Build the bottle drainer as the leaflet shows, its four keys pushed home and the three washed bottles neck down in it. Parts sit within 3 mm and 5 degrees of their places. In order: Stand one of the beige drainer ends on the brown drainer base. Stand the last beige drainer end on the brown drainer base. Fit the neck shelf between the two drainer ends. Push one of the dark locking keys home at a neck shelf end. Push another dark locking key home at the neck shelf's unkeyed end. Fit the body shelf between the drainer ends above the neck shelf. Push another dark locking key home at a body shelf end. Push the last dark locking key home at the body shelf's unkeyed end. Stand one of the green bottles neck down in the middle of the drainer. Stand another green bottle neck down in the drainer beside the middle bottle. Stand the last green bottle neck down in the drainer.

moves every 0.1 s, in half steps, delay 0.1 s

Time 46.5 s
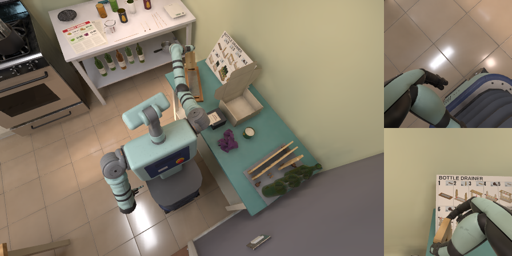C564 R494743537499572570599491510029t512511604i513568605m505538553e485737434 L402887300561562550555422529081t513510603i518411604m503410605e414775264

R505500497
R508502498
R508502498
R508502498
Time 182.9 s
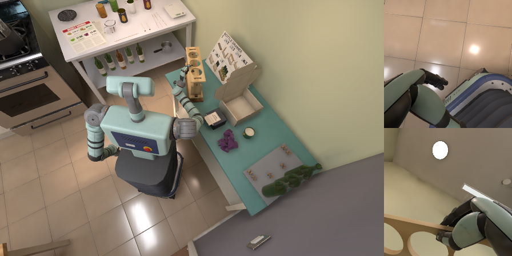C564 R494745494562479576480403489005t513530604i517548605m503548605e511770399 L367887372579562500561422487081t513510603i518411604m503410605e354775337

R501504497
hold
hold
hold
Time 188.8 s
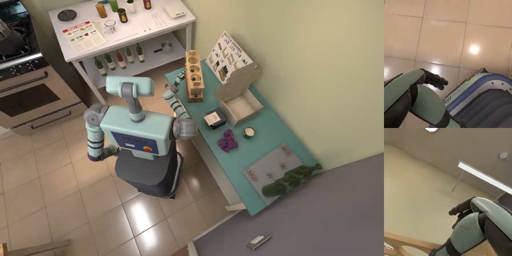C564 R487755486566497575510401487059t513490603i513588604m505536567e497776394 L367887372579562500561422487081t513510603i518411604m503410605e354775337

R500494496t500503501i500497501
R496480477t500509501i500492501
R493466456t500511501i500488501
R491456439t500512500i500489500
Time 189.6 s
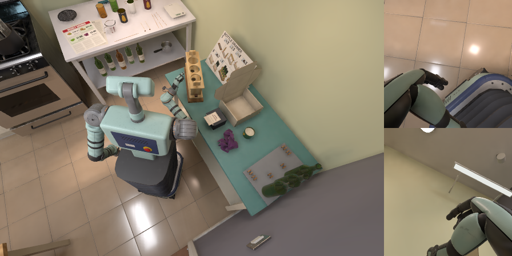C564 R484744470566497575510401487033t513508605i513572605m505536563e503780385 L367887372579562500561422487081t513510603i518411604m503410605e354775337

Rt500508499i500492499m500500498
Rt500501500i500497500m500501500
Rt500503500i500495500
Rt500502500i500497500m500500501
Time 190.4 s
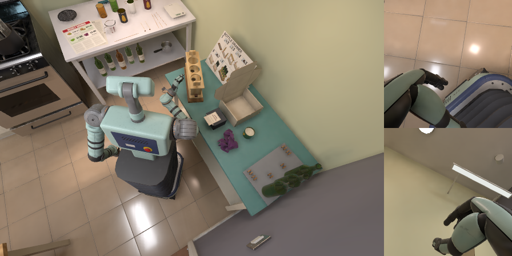C564 R485743467566497575510401487015t513520604i513558605m505536561e507780380 L369887368579561500561422488081t513510603i518411604m503410605e357775331

B464467510
R507494492 B459462511
Rt500499500 B457459513
B456459513
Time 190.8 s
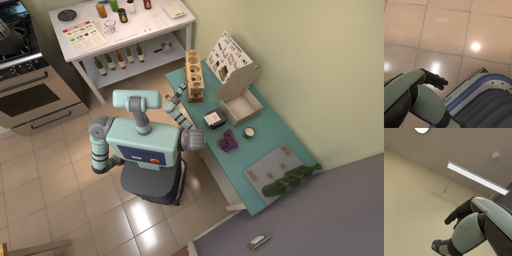C564 R494742448563497577510401487021t512516604i512563605m505537562e519780363 L381887347579562503562422490081t513510603i518411604m503410605e371775308

B458461512
B462464511
B467470509
B475477507
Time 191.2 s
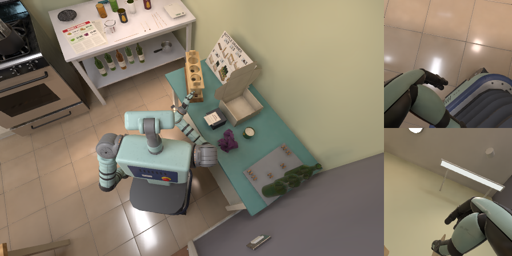C564 R503742431561497579511401487021t512516604i512563605m505537562e528780350 L393887326578562506562422492081t513510603i518411604m503410605e382775291

B484485505
hold
hold
hold
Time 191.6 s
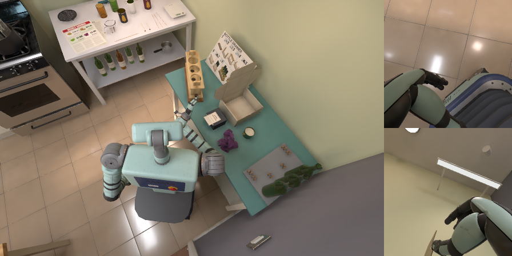C564 R508742423559497580511401488021t512516604i512563605m505537562e534780343 L399887317578562507562422492081t513510603i518411604m503410605e389775281

hold
hold
hold
hold
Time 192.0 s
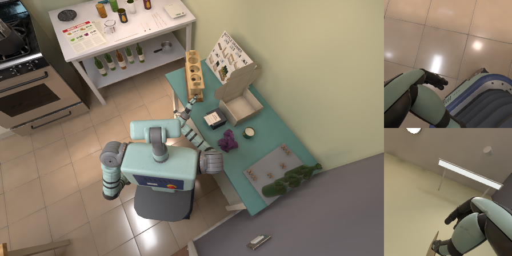C564 R507743424560497580511401488021t512516604i512563605m505537562e534780343 L399887317578562507562422493081t513510603i518411604m503410605e388775281

hold
hold
R512496493496508497500
R524494486490516494500
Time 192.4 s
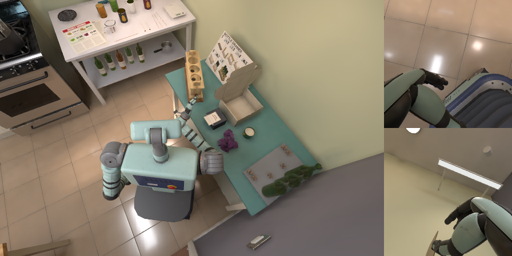C564 R507743424560497580510401488021t512516604i512563605m505537562e534780342 L399887317578562507562422493081t513510603i518411604m503410605e388775281

R534492479485524494500
R543492474484530493500
R547492474482530492500
R550492474480530493500
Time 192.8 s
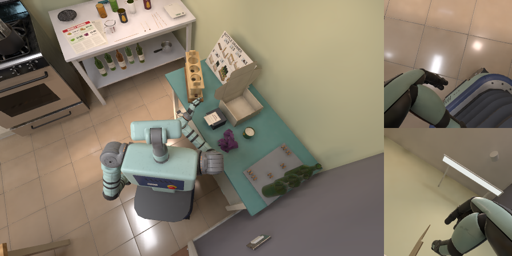C564 R516742419574502567504400499021t512516604i512563605m505537562e536781339 L399887317578562507562422493081t513510603i518411604m503410605e388775282

R552494473480532493500
R552496473481532495500
R552496473482530496500e513502490
R553496472480530497500
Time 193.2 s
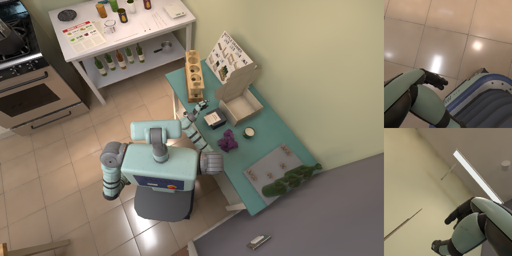C564 R528741413588507547500401514021t512516604i512563605m505537562e539782336 L399887317578562507562422493081t513510603i518411604m503410605e388775281

R555498471478530498500
R555498471478532498500
R555498471479532500500
R557500470479530503500
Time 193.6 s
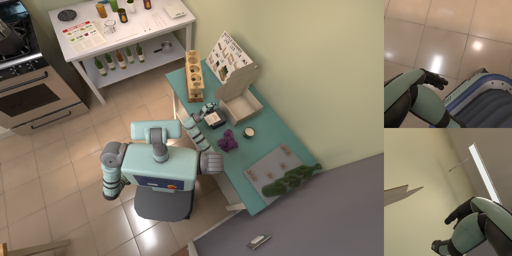C564 R540742406597511524504405530021t512516604i512563605m505537562e540783333 L399887317578562507562422493081t513510603i518411604m503410605e388775281

R559502469479528503500e512500489
R560502471477528504500e515500489
R561502470478530506500e508500489
R563504469479528507500e507500487
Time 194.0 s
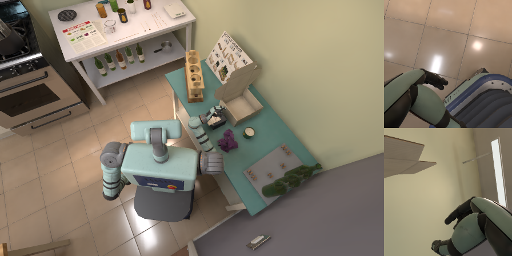C564 R554743399599516499515411544021t512516604i512563605m505537562e543783329 L399887317578562507562422493081t513510603i518411604m503410605e388775281

R565506468478528510500e507502487
R565506468476528511500e508502489
R566508466477526513500e508500489
R570508465478526514500e508500489
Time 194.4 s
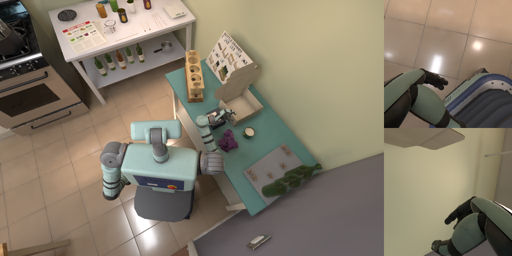C564 R569745391595521475531422554021t512516604i512563605m505537562e545783326 L399887317578562507562422493081t513510603i518411604m503410605e388775282

R572510464479524516500e509500491
R573514463480524518500e510500490
R577514461479524521500e511498491
R579516460480522522500e514498492
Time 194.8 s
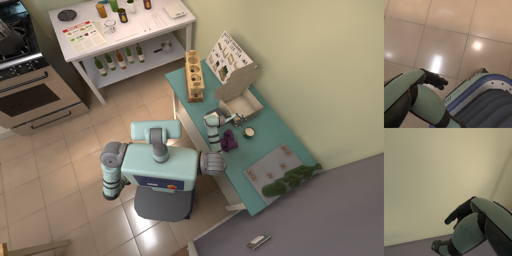C564 R585748382585526454551437558021t512516604i512563605m505537562e548783324 L399887317578562507562422493081t513510603i518411604m503410605e388775282

R582518459481518524500
R586520457482518526500
R587524456483516528500
R589526455484514529500
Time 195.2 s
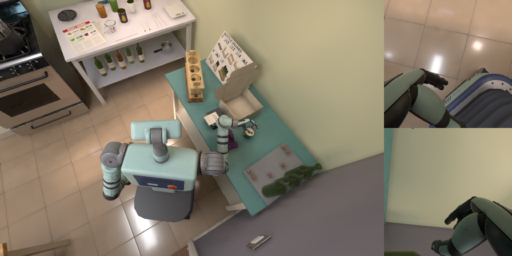C564 R603753372571533437570457557021t512516604i512563605m505537562e551782322 L399887317578562507562422493081t513510603i518411604m503410605e388775281

R591528454487510530500e531490490
R591530454492508530500e536486487
R590532452493506529500e533486486
R590534452494504531500e535484485
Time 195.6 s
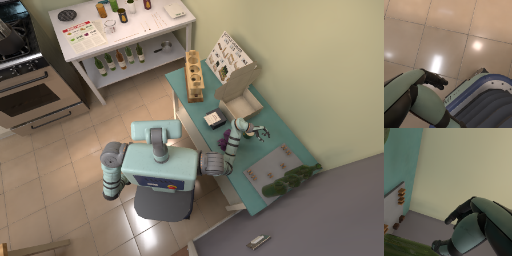C564 R623760362557541428582480553021t512516604i512563605m505537562e559780320 L399887317578562507562422493081t513510603i518411604m503410605e388775281

R588534453498500529500
R586534454500498528500
R588538453500498525500
R586540454504496523500
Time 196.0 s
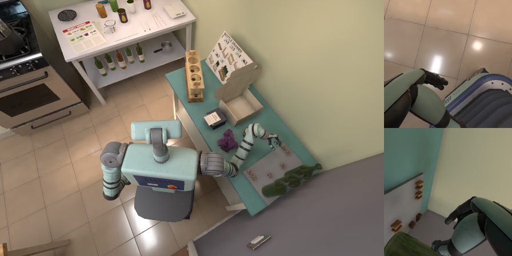C564 R643769351546550426585500553021t512516604i512563605m505537562e567775316 L399887317578562507562422493081t513510603i518411604m503410605e388775282

R586542454506494522500e546470467
R586542452507494521500e548464464
R584542453511492519500
R582544454510490517500
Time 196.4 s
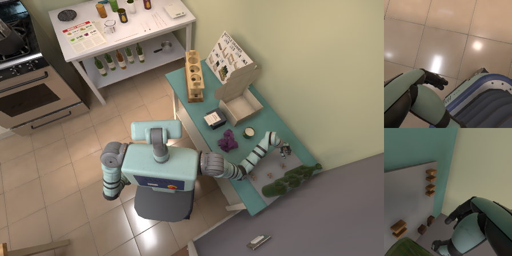C564 R662780341539559429582513556021t512516604i512563605m505537562e577767309 L399887317578562507562422493081t513510603i518411604m503410605e388775281

R577542457511492515500
R568538462511492512500
R551530469508494507500
R534518479506496503500
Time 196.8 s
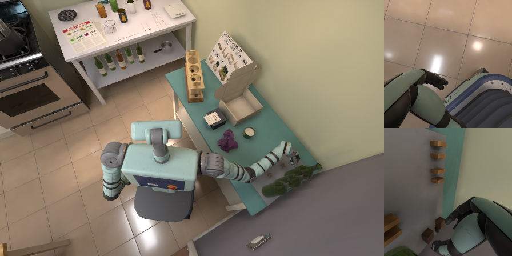C564 R679789332535567435577518561021t512516604i512563605m505537562e585759307 L399887317578562507562422493081t513510603i518411604m503410605e388775281

R517508490505496502500
hold
hold
hold
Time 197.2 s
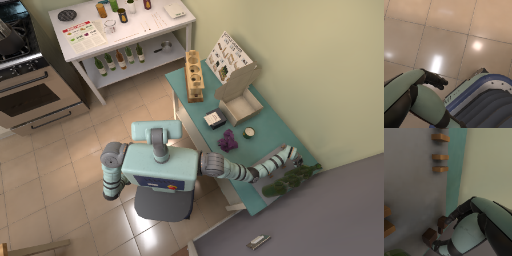C564 R682792330536570438576517563021t512516604i512563605m505537562e587757306 L399887317578562507562422493081t513510603i518411604m503410605e388775282

hold
hold
R497496502
R495498503
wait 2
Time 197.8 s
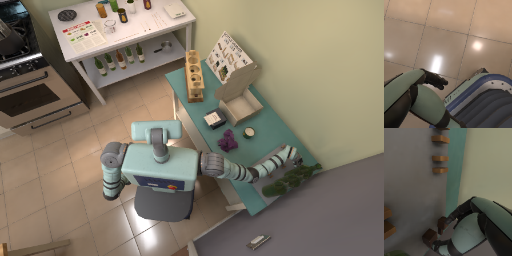C564 R682792330536570438576517563021t512516604i512563605m505537562e586757306 L399887317578562507562422493081t513510603i518411604m503410605e388775281

R503506489
R509514479
R511514478
R507514480
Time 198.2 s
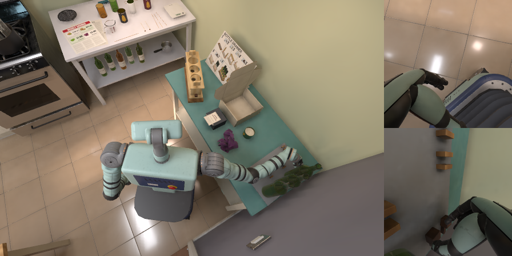C564 R683795327536570438576517563021t512516604i512563605m505537562e587757305 L399887317578562507562422493081t513510603i518411604m503410605e388775281

R505512484
R503508489
R502502495
hold
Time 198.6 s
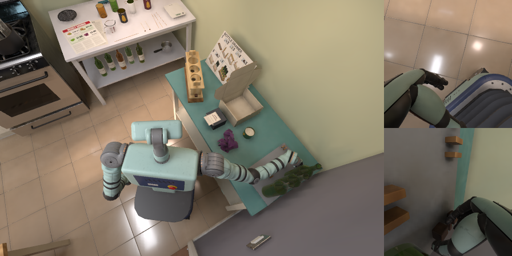C564 R685797325536570438576517563021t512516604i512563605m505537562e587756304 L399887317578562507562422493081t513510603i518411604m503410605e388775281

hold
Rt500503500i500498500
Rt500505500i500496500
hold
Rt500504500i500496500
Rt500504500i500496500
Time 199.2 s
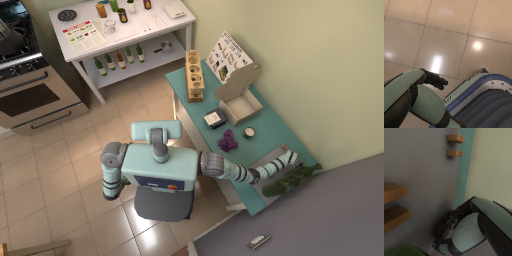C564 R685798324536570438576517563016t512520604i513560605m505537562e587756304 L399887317578562507562422493081t513510603i518411604m503410605e388775281

Ri500496500
Rt500503500i500496500
Rt500504500i500496500
Rt500501500i500499500
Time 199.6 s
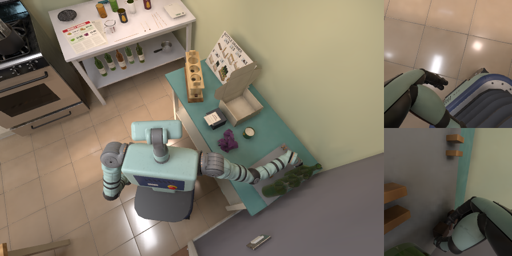C564 R685798324536570438576517563010t513523605i513556605m505537562e587756304 L399887317578562507562422493081t513510603i518411604m503410605e388775281

Rt500503499i500497499
Rt501507498i501493498m500500497
Ri501492498
Ri501492498
R498484501m500500497
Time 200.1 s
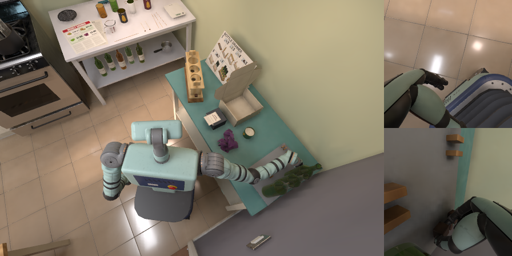C564 R685798324536570438576517563009t513524604i513555605m505537560e587756304 L399887317578562507562422493081t513510603i518411604m503410605e388775281

R498470501t500507498
R498458501m500500497
R497452499m500500497
R499454498
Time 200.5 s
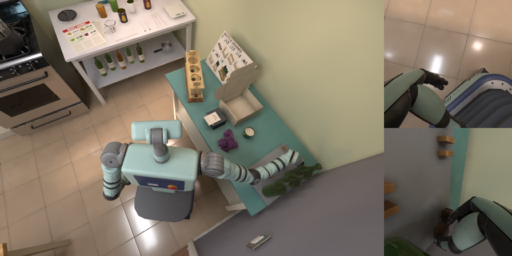C564 R685791324536570438576517563009t512524604i513555605m505537557e588755303 L399887317578562507562422493081t513510603i518411604m503410605e388775281

R500462500
R498478501m500500498
hold
hold
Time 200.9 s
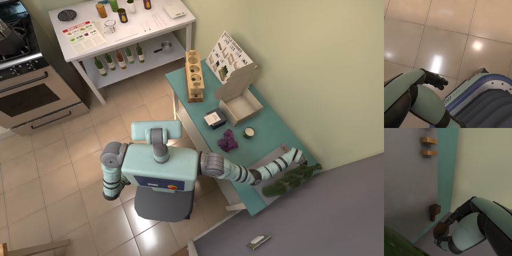C564 R685785324536570438576517563009t512524604i513555605m505537554e588754303 L399887317578562507562422493081t513510603i518411604m503410605e388775281

R475492516500494500500
R450486533500486500500t501507499m500501499
R429480545500480500500
R413476553501474502500
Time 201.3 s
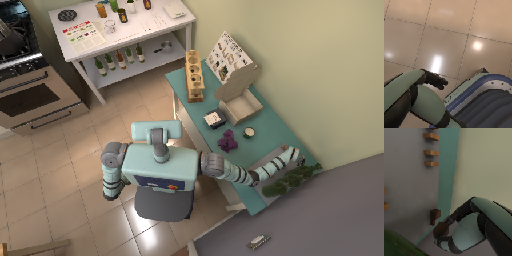C564 R678784329540570441571517568009t512524604i513555605m505537553e583760299 L399887317578562507562422493081t513510603i518411604m503410605e388775281

R408476556499468503500
R409476555499464503500
R413476553499464503500
R418476550499464503500
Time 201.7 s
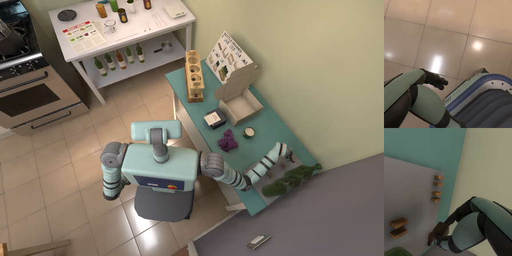C564 R661779340552570451554517582010t512524604i513555605m505538553e577766295 L399887317578562507562422493081t513510603i518411604m503410605e388775281

R422476548499462503500
R425476546500462504500
R427476546502462503500
R428478543501462502500
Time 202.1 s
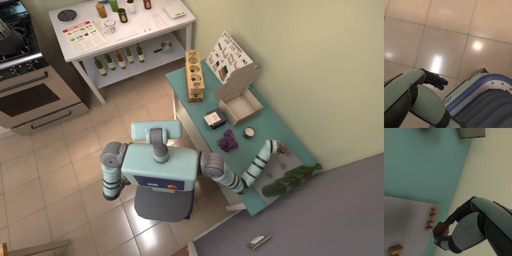C564 R644774352563571467529518594010t512524604i513555605m505538553e573769291 L399887317578562507562422493081t513510603i518411604m503410605e388775281

R431478541499462503500
R434478542499462503500
R436478541501462502500
R437478540502462503500
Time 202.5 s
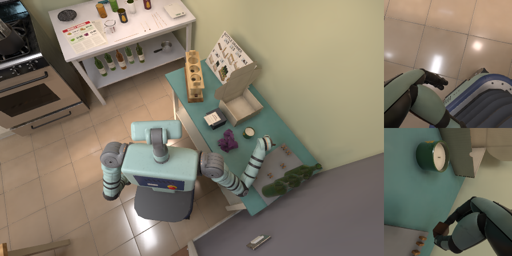C564 R627769363569571488497519598010t512524604i513555605m505538553e573767288 L399887317578562507562422493081t513510603i518411604m503410605e388775281

R435478539500462504500
R436478538499462503500
R439478539499462503500e514490508
R439480539501462502500
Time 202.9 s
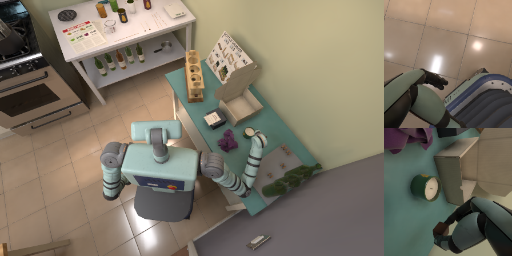C564 R613765372569572508469519593010t512524604i513555605m505538553e576765288 L399887317578562507562422493081t513510603i518411604m503410605e388775282

R437478540501462502500
R437478540499460503500
R439480539500460504500e520486523
R437480540502462503500e518490529
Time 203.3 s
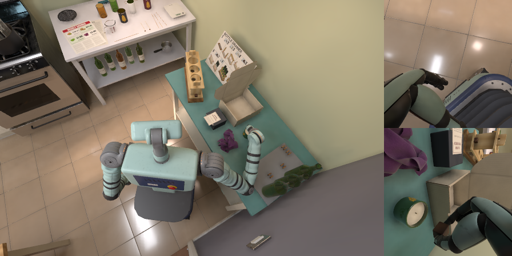C564 R599761381563573527444518580010t512524604i513555605m505538553e580762292 L399887317578562507562422493081t513510603i518411604m503410605e388775282

R438478541501462502500e520486532
R438478541499462503500e521484537
R436480541499462503500
R434480542501460502500
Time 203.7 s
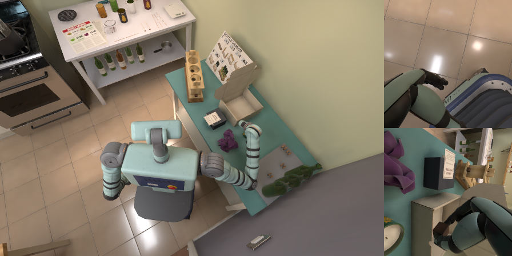C564 R587758389553573542425518564010t512524604i513555605m505538553e584759298 L399887317578562507562422493081t513510603i518411604m503410605e388775282

R433480544502460503500
R431480545500462504500e513488559
R430480546499462503500e509488566
R427480550501462502500e507486570
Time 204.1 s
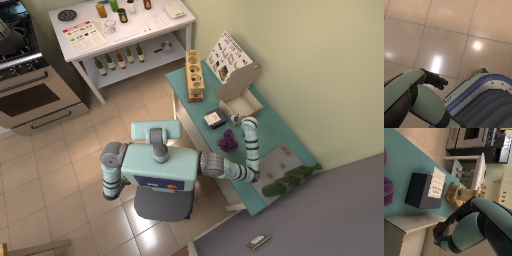C564 R570753400536574557408516536010t512524604i513555605m505538553e588755312 L399887317578562507562422493081t513510603i518411604m503410605e388775282

R422478553501462502500e500486578
R417480553501462502500e492488585
R415482557501462502500e485490588
R413482558499466503500e476492592
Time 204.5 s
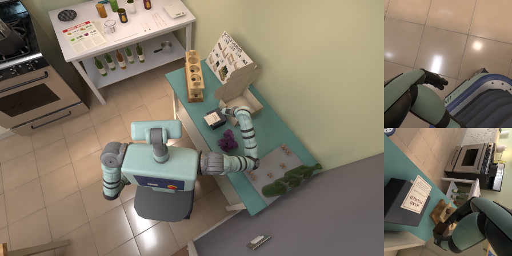C564 R552750412518574564402516509010t512524604i513555605m505538553e587752331 L399887317578562507562422493081t513510603i518411604m503410605e388775281

R411484559499470503500
R410486560502476503500
R409488558504484503500
R409490558503492501500e443500578
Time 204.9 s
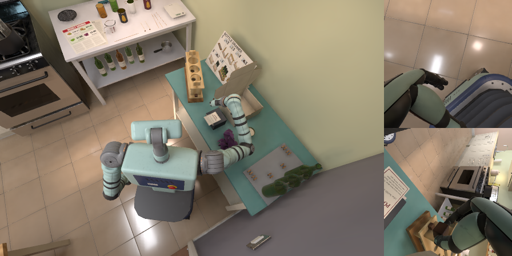C564 R533748426503575566402514489010t512524604i513555605m505538553e578750350 L399887318578562507562422493081t513510603i518411604m503410605e388775282

R409492558e435500576
R408496556e431498569
R408500556e428496563
R410502557e427494557
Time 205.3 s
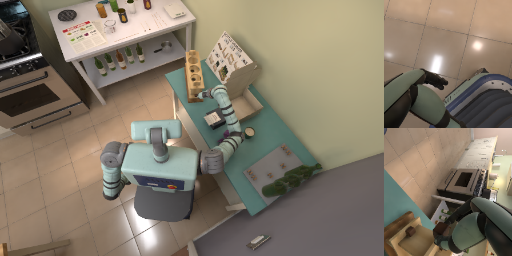C564 R512747439502575566402514487010t512524604i513555605m505538553e563749366 L399887318578562507562422493081t513510603i518411604m503410605e388775281

R429504553e435492543
R457508547e452494529
R504510532e483498510
R545510518e510502494
